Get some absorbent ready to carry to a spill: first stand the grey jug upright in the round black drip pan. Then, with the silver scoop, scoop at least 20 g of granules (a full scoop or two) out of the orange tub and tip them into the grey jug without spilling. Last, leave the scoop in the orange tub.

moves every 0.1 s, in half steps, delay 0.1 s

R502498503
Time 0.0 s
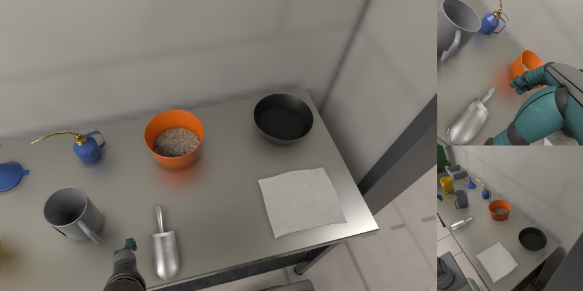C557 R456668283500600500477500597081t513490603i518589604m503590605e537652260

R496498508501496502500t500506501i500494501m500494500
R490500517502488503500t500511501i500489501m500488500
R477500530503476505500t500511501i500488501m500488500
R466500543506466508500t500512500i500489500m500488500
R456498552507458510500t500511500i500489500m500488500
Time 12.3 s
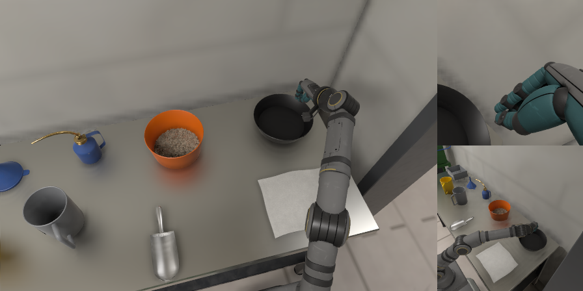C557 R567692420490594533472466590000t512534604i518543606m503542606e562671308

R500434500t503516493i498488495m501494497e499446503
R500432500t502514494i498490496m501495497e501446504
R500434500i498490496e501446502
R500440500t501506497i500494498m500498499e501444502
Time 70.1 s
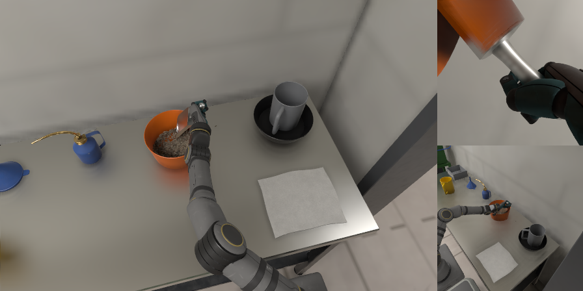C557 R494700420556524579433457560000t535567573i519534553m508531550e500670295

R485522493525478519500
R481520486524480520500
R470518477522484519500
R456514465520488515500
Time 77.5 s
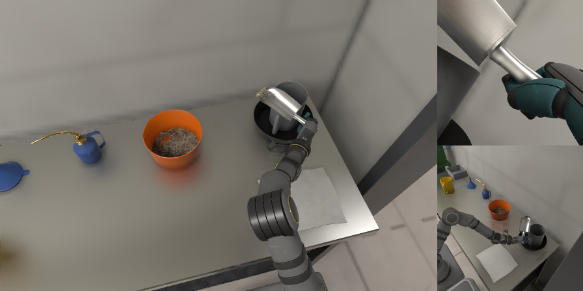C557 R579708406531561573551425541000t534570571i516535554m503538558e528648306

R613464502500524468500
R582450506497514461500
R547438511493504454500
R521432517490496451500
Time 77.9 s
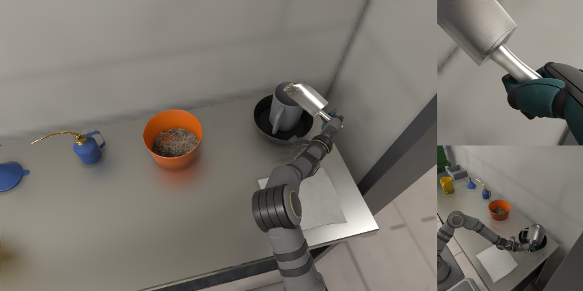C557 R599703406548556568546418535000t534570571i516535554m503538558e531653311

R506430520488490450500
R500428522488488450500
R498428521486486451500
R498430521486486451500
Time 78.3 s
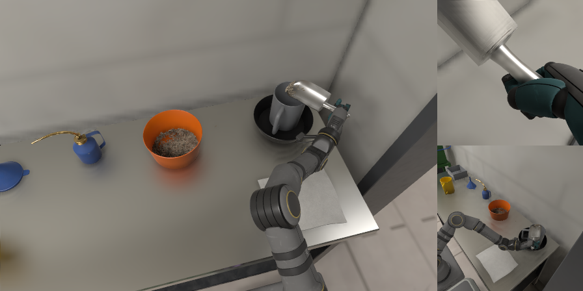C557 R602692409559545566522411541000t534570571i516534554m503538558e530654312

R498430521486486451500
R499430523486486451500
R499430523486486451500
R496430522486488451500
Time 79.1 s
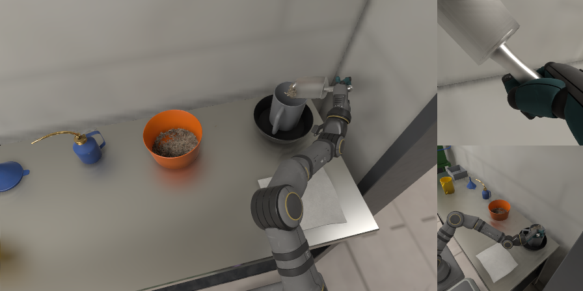C557 R600671416568522570469422554000t534570571i516534553m503538558e531653311

R450456530486486451500
R448458531486486451500
R448458531486486451500e489510502
R448460531486486451500
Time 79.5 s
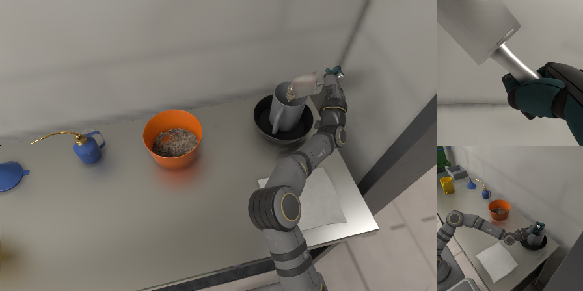C557 R592663421567509574446437557000t534570571i516534553m503538558e530654311

R446464530486486451500
R443472530486486451500
R437480529486486451500
R433486529485486450500
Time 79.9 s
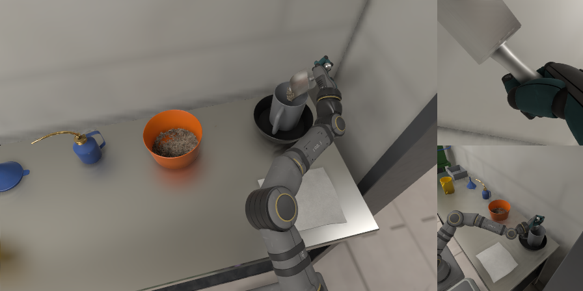C557 R584658426562498578428459556000t534570571i516534553m503538558e528655312

R430490529483486451500
R430492529485488450500
R432494528486486451500
R431500526486486451500
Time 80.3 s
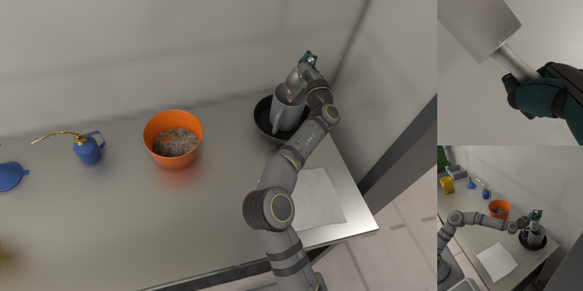C557 R572655431554488583416488553000t534570571i516534553m503538558e527657312

R429508524484486453500
R428516523484486453500
R430520522484488453500
R432522520487488453500
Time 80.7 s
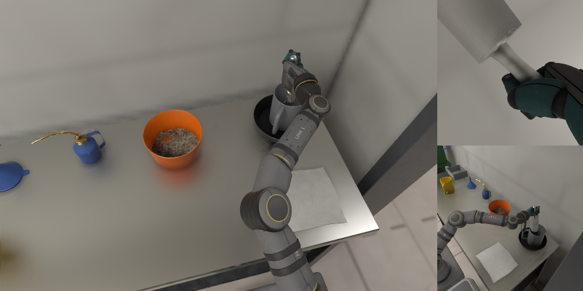C557 R562656435545483588413511547000t534570571i516534553m503538558e526659312

R438520519488488457500
R447518515488490462500e492522506
R459514511490492471500
R470510509491494477500
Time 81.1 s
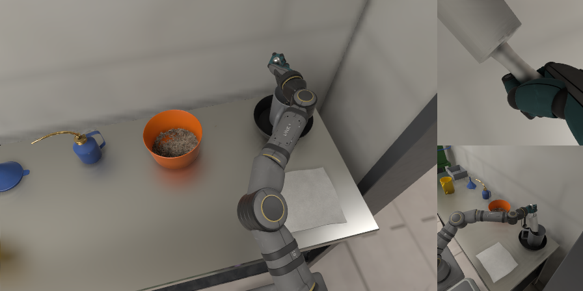C557 R551659438535479591415535540000t534570571i516534553m503538558e524662313

R480506506
hold
hold
hold
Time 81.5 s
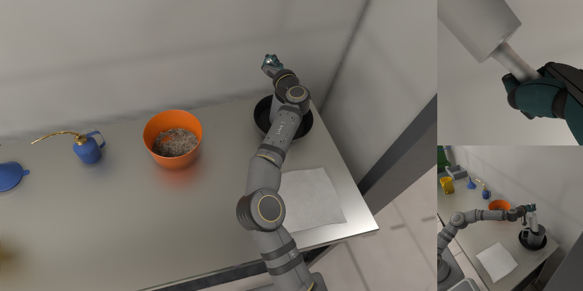C557 R547661439531479593418545537000t534570571i516535553m503538558e524663314

hold
hold
hold
hold
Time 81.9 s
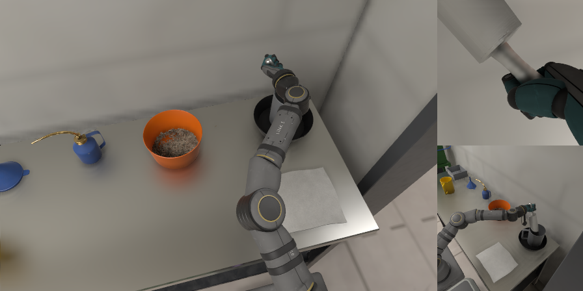C557 R547661439530479593418545537000t534570571i516535553m503538558e524664314

R514488500500500507500
R528478502499500516500
R547462504498502526500
R562452506496504537500
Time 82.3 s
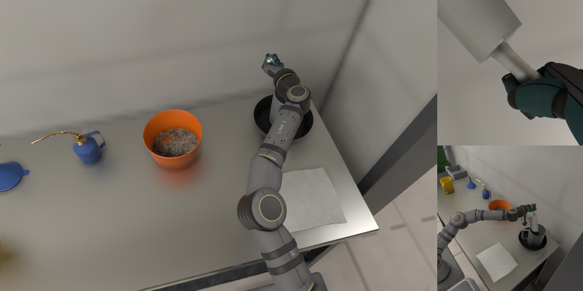C557 R549659440531481593416541537000t534570571i516535553m503538558e526662314

R575442507496504544500
R582436506497504548500
R582436506497504548500
R576442504496504551500
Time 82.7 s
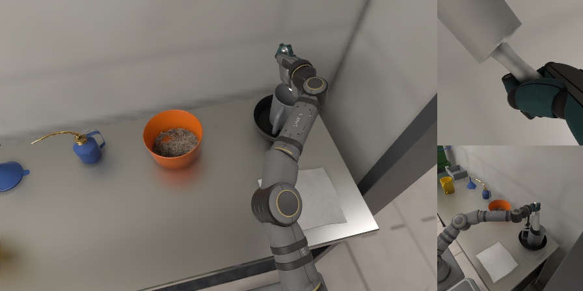C557 R560651441537490593410522538000t534570571i516534553m503538558e537659317

R558460496496504551500
R538478488496504551500
R516500481496504551500
R503514476496504551500
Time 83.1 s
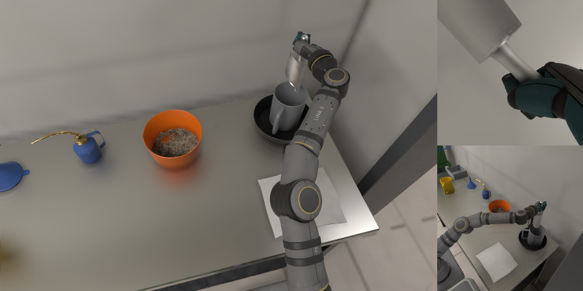C557 R568646440540501592408501540000t534570571i516534553m503538558e542657317

R493524473495504549500
R487528470495504549500e461478476
R467534469492500549500
R441538470493494546500
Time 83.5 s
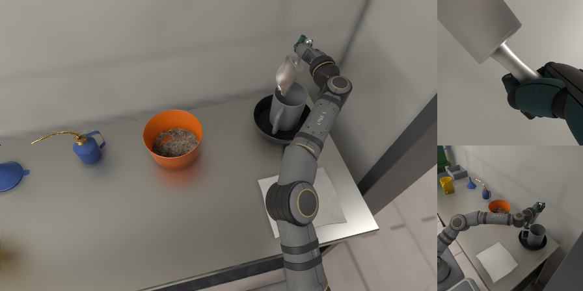C557 R568649437540514591412477542000t534570571i516534553m503538558e538653314

R409540473493484536500
R384542476494478526500
R372542479493474517500
R365540481493470515500e461498478
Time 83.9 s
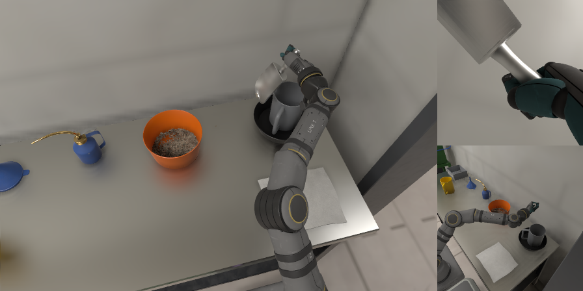C557 R556655432530524592417460538000t534570571i516534553m503538558e532650309

R364540482494470512500
R363540481494470512500
R361540482495470511500
R364540482496470512500
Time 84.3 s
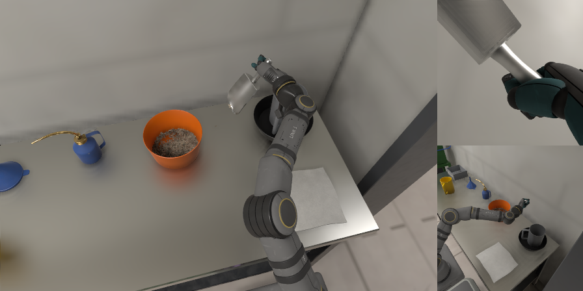C557 R535662430514529595415455526000t534570571i516534553m503538558e526650306

R364540482496470512500
R364538482495470513500e473522499
R369538483494470512500
R378536485495472511500
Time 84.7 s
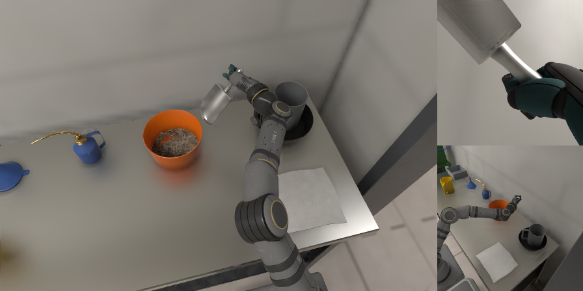C557 R513668427497531595414450513000t534570571i516534553m503538558e522651305

R399530487497476509500
R423522490497482507500
R452512494
hold
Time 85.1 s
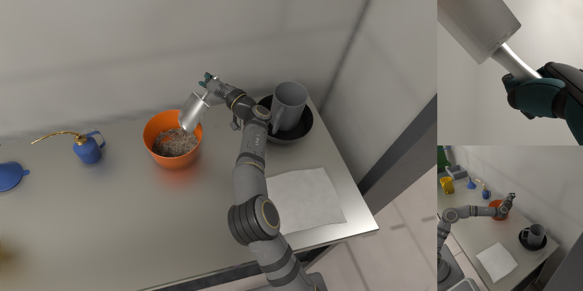C557 R494674425482532593416446503000t534570571i516534553m503538558e518656306

R492500498498498501500
R499500498
hold
hold
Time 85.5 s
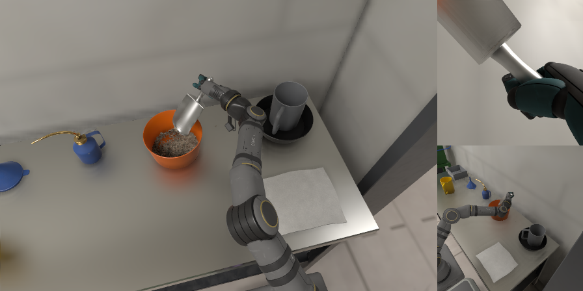C557 R492674425480533592416446502000t534570571i516534553m503538558e518656306

hold
R498512494499504496500
R492530488502508489500
R482554478504516478500
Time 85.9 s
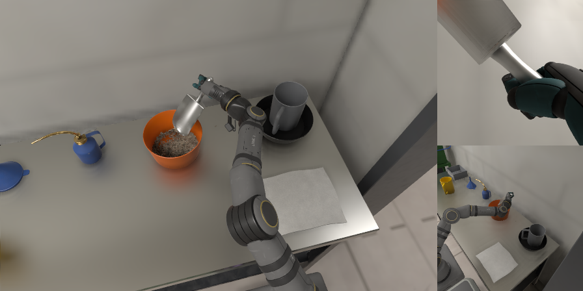C557 R491675424481533592416446502000t534570571i516534553m503538558e518656305

R478572471504522471500
R476582468503524466500e443514452
R478582469502526467500
R487578475498526472500
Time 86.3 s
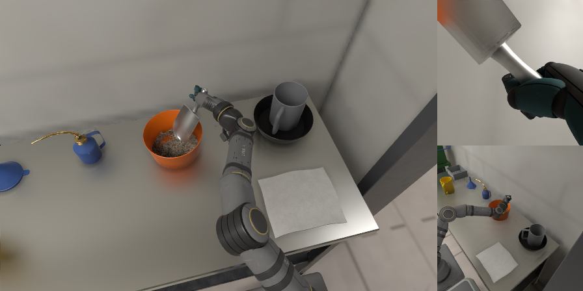C557 R489684421494532594410457509000t534570571i516534553m503538558e512656300

R499570481494528480500
R507564485490528485500
R508558487488528489500
R505546487483528493500
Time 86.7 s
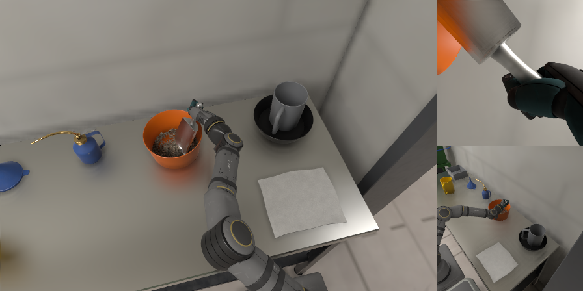C557 R488697417514534593408470525000t534570571i516534553m503538558e504661294

R503534486481530496500
R497526485477530499500
R494522485477530501500
R487524485475530503500
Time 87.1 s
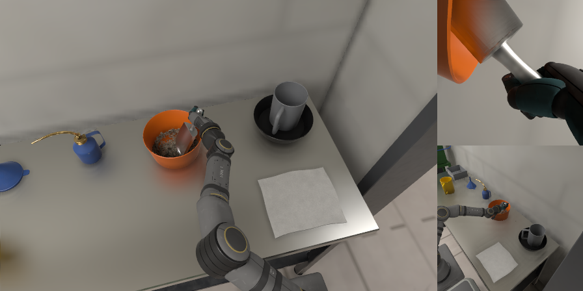C557 R489703415528544586412475541000t534570571i516535553m503538558e503660291

R486522487476530504500
R479524490476530507500
R472526495478528510500
R466528507487528516500
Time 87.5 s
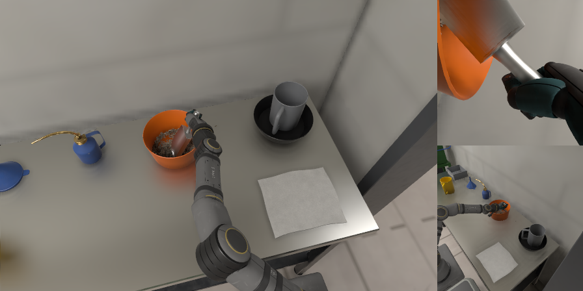C557 R488706413538554575420479556000t534570571i516535553m503538558e503659291

R463526516495524521500
R468526524505516525500
R477522526514506527500
R489518522523496526500
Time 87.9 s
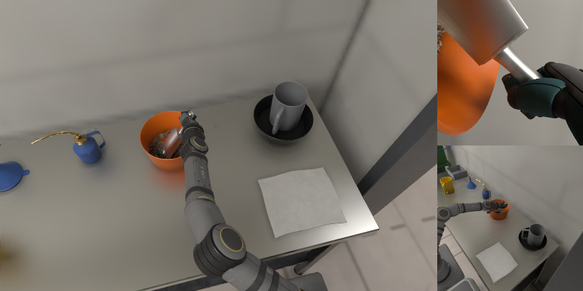C557 R483710414542562566430475567000t534570571i516534553m503538558e501665293

R495512518526490523500
R500508514528486522500
R501506512529482521500
R502504511528482522500
